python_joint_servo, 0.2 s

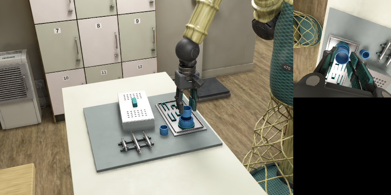R joints 150 -10 7 117 10 -32 -72, 643 -107 115, 0 0 -100, 96 -27 0, 39. Torso joints 625. Base. Camera 1325 762 763, -44 -76 -48, -85 52 -4
arm.servo_j([2.612, -0.180, 0.117, 2.044, 0.180, -0.554, -1.258])
arm.gripper.move(0.039)
torso.move(0.625)
base.move(0.000, 0.000, 0.000)

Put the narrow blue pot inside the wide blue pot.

arm.servo_j([2.606, -0.179, 0.118, 2.044, 0.180, -0.552, -1.258])
arm.gripper.move(0.037)
